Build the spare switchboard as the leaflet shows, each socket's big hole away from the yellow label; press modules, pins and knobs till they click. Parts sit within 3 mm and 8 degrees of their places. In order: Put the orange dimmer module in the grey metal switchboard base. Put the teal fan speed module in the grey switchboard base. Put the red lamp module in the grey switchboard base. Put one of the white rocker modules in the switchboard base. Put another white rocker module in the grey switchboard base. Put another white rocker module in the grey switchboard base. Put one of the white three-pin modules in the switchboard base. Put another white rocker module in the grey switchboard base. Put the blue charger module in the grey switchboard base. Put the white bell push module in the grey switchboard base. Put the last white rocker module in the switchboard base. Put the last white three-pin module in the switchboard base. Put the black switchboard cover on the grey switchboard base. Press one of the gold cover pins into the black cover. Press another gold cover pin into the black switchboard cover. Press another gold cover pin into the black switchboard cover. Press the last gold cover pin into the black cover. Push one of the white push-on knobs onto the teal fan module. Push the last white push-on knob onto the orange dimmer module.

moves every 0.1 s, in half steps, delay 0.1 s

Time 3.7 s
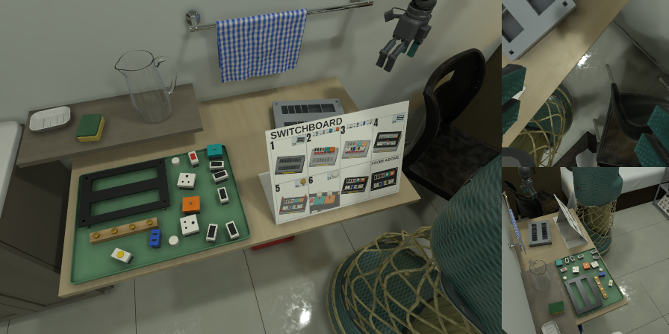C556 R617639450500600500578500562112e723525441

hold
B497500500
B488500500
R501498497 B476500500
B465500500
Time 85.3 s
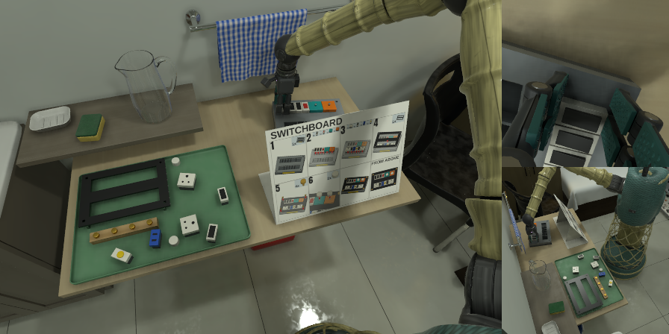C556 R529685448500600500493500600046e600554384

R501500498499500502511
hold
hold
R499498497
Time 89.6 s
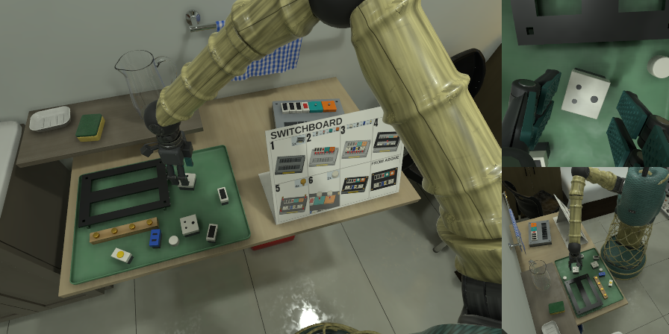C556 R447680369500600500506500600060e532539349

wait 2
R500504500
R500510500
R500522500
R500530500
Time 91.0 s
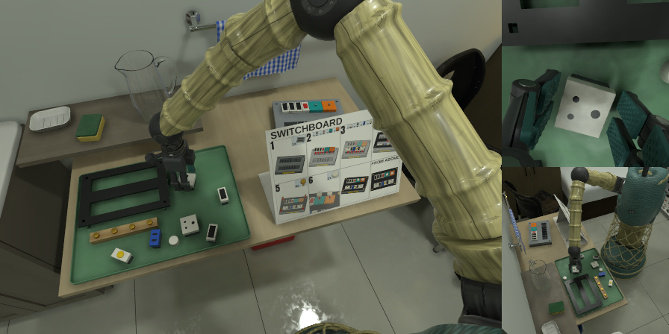C556 R447689369500600500506500600060e528545350

hold
hold
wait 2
R501494498
R503488499
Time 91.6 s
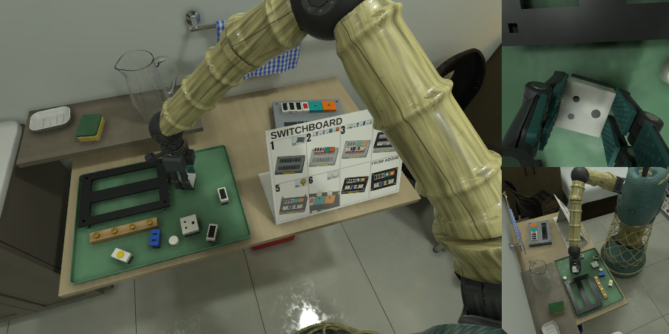C556 R447689369500600500506500600046e528545350

R509472505
R519462512
R538462522
R559472535500498500500e558474523
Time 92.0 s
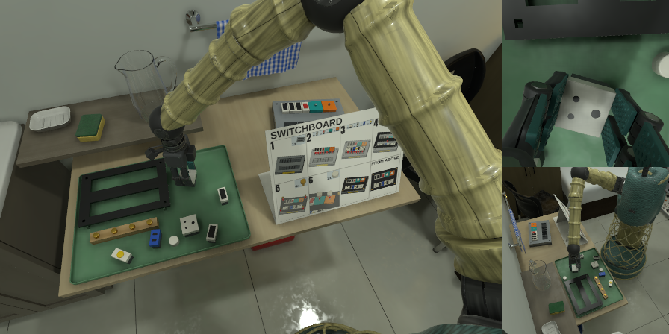C556 R449684370500600500506500600046e532541350

R576490545500496500500e563484535
R587502554501496498500e564490537
R590506557501496498500e567494536
R591502560500496500500e572494535
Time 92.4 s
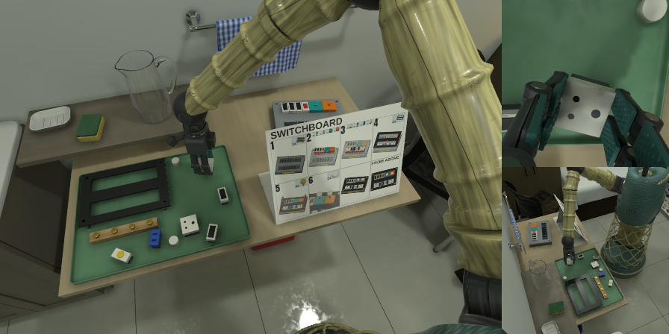C556 R465681380500600500504500600046e545537356

R594496562500496500500e577494535
R592490561
R592490558499496497500
R590486557
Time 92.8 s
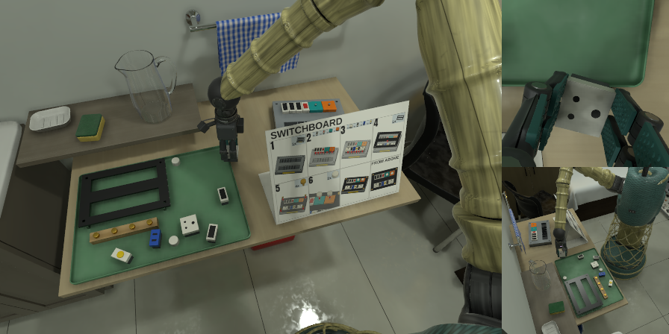C556 R485681394499600500501500600046e563535364

R592484558501496498500
R592484556
R592482556500496500500e590500517
R592482558500496500500e593504516
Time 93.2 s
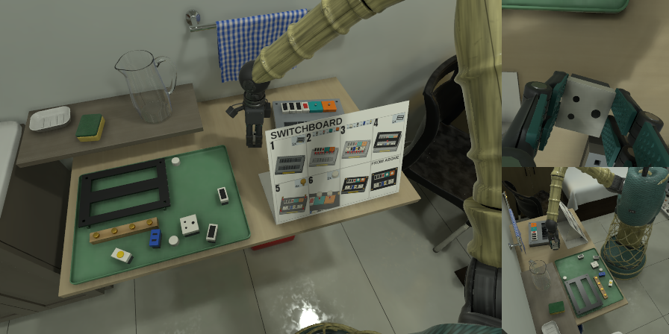C556 R505678407500600500498500600046e581534368

R592482558501496498500e588504513
R589484555501496498500
R578494549
R567506541501498498500
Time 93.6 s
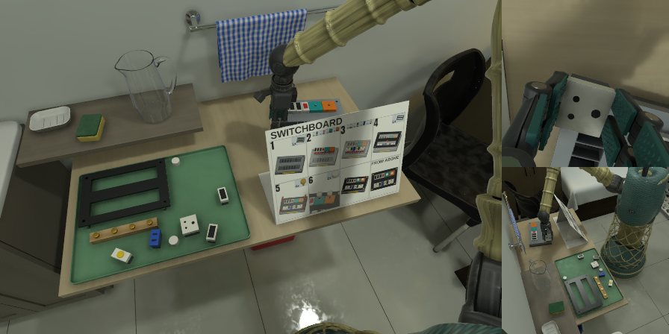C556 R525674419499600500495500600046e601535372

R548516529501498498500
R528520516
R511514505
R502506501
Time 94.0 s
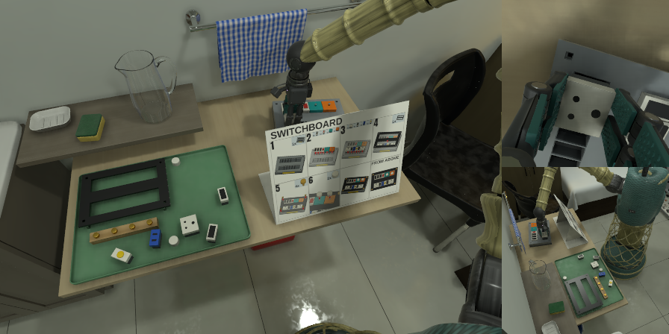C556 R536677426500600500494500600046e608538374

R500502500
hold
hold
R499498497
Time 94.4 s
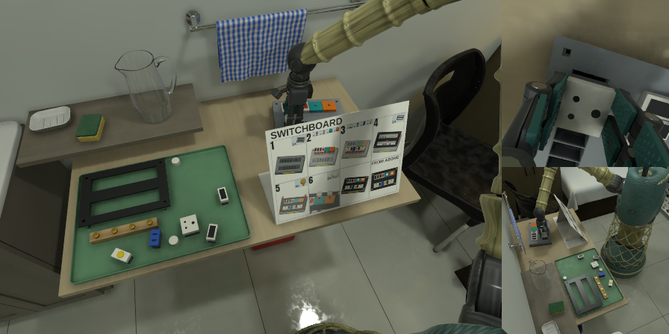C556 R537679427500600500494500600046e608539374

hold
R496498498
hold
R498500499
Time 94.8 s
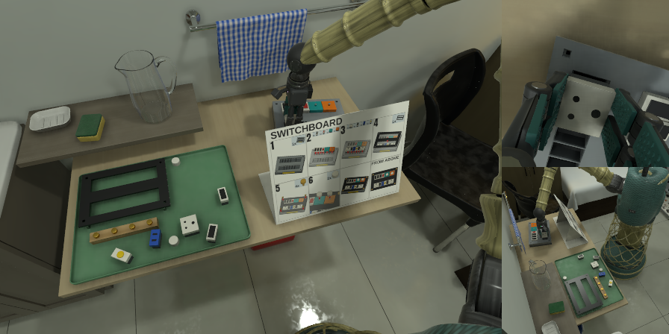C556 R537678426500600500494500600046e608539374

R498502499
R498506499
R500508500
R500510500
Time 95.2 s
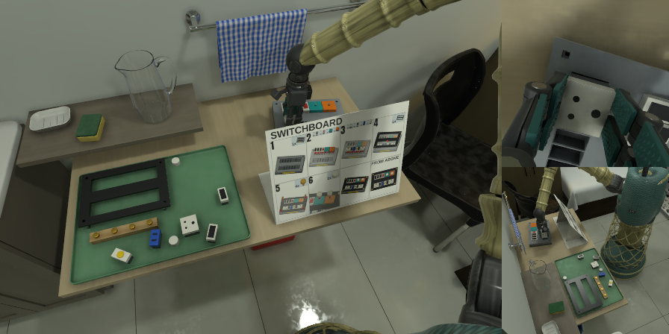C556 R536680426500600500494500600046e607539375

R501508498
R499508497
R499508497
R499508497
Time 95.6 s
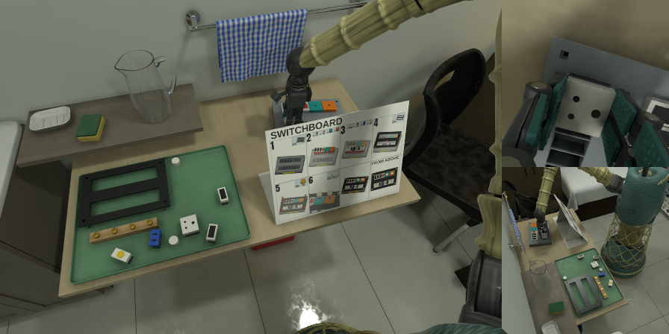C556 R537682427500600500494500600046e606540375

R499510497
R499514497e504512506
R499514497
R499512497
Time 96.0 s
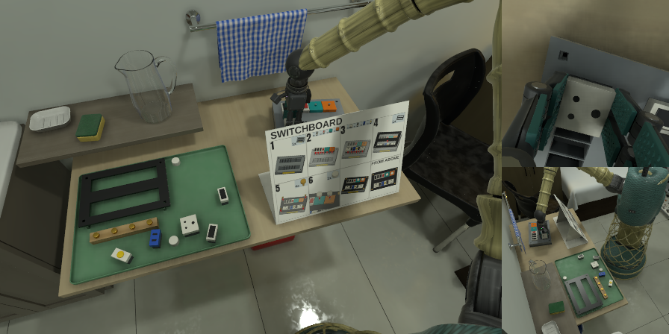C556 R537684427500600500494500600046e606541376

R499514497
R499518497
R499520497
R498518499
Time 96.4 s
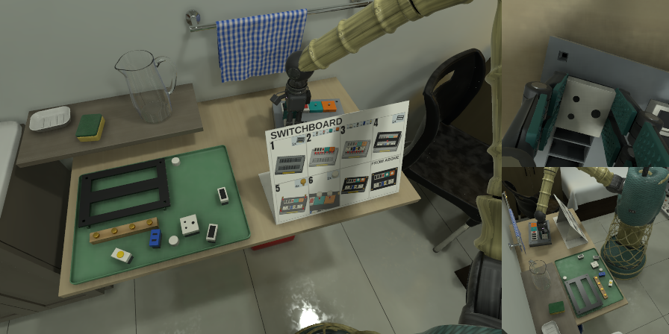C556 R536685427500600501494499600046e605542376

hold
hold
R499506497
R499502497499502502511
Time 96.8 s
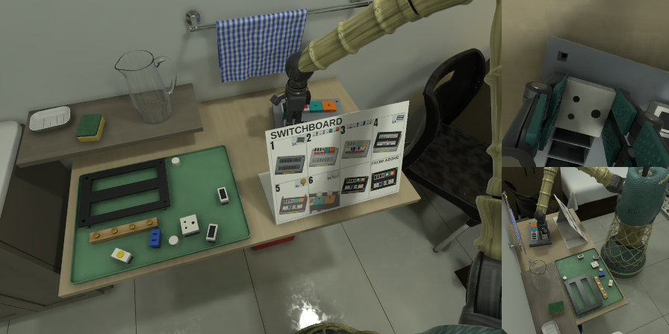C556 R537685427500600500494500600046e605542377

hold
R499500497
hold
hold
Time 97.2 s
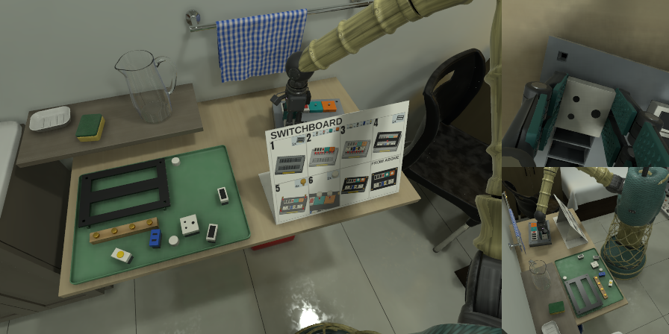C556 R537685427500600500494500600046e605542376

hold
hold
hold
hold
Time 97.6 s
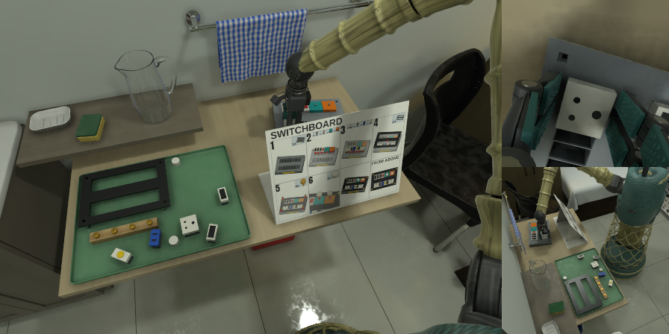C556 R536685426500600500494500600058e606542377

R500494500
R496486498
R489474490
R477464479501500498503
R457462466501502498500
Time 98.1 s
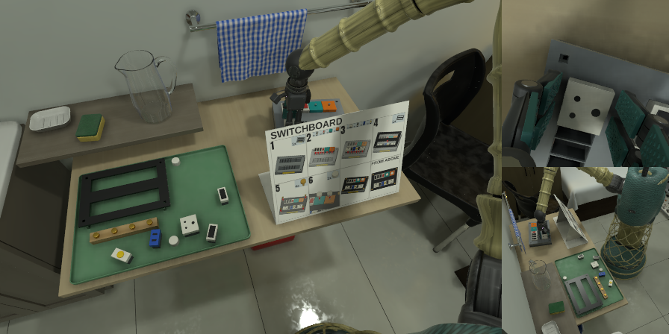C556 R536682426499600500495500600058e606541375

R437470452
R423486440500504500500e443482484
R415500434500504500500
R413508433498504499500
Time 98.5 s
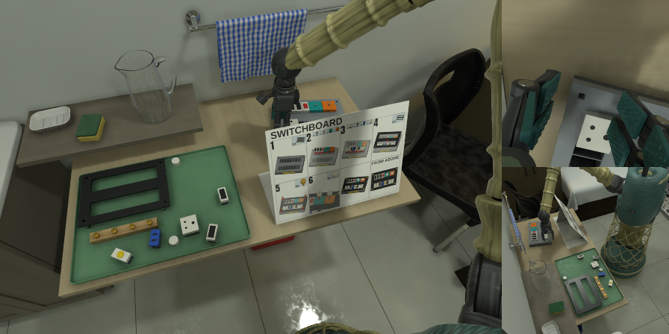C556 R523676416500600501496499600061e596535371

R409508431500504500500
R410508429499504502500
R413508428499504502500
R415506429499504502500e424498477
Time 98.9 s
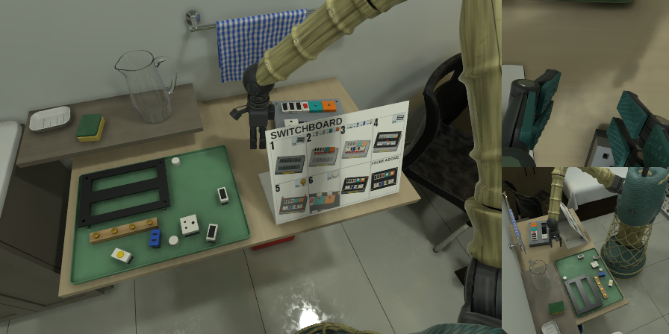C556 R503678401500600500500500600061e577532366

R416504428500504500500e429498472
R420500419500504500500
R428498412499504502500
R443496406499504502500
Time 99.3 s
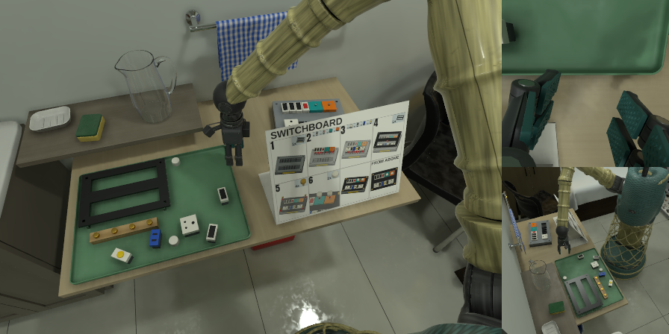C556 R485680385501600500503500600061e560531359

R456494401500504500500
R465492397500504500500
R472492393499504502500
R477490392499504502500e464474443
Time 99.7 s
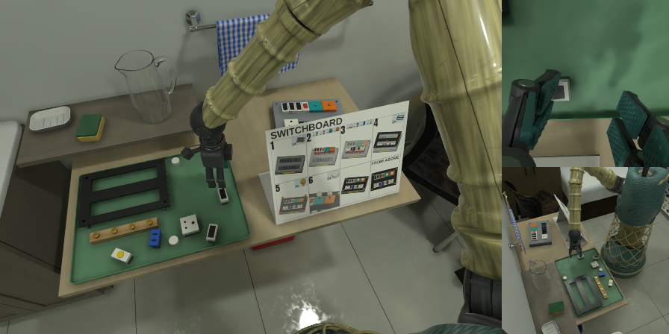C556 R474679363501600501506499600061e547526346

R481490392500504500500e467474442
R485494393498504499500e466478440
R488498400498504499500e466482440
R490506419
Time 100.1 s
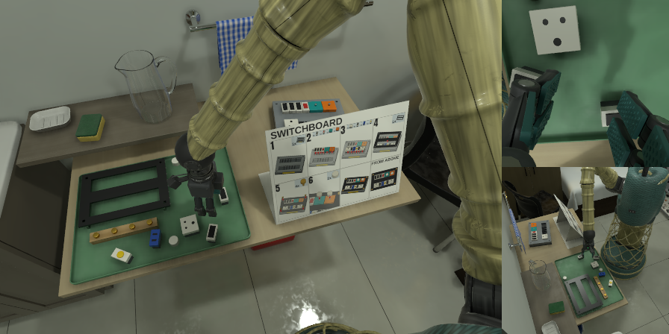C556 R470677339500600501509499600061e538520332

R494512441499502502500
R497514467
R499512484
R498508495498500499500
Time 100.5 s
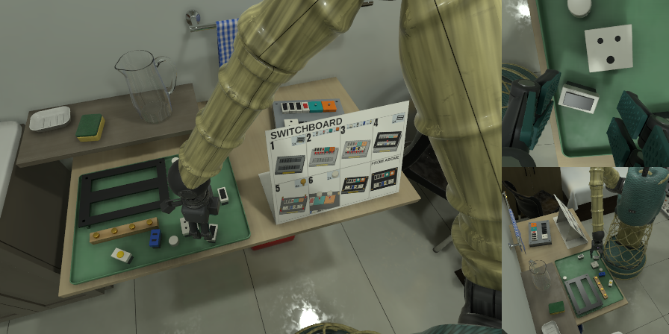C556 R469679326500600501511499599061e532519323

hold
R500500500
hold
hold
